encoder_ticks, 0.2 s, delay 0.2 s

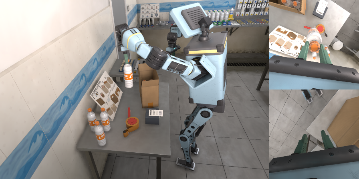R joints 135 40 -110 132 113 -76 102, 300 -148 357, -3 1 -100, 31 95 0, 42. L joints 144 48 -111 76 116 -111 59, 461 377 545, -5 -1 -100, -53 85 2, 31. Torso joints 504. Base. Camera -128 1306 1044, 42 -72 -56, -88 -46 -7
3583,2506,793,3547,3334,1188,3208,42,3686,2598,785,2913,3369,789,2719,31,504,0,0,2048

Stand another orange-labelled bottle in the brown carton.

3589,2508,796,3550,3337,1186,3210,42,3685,2502,810,2970,3436,836,2867,21,503,0,0,2048
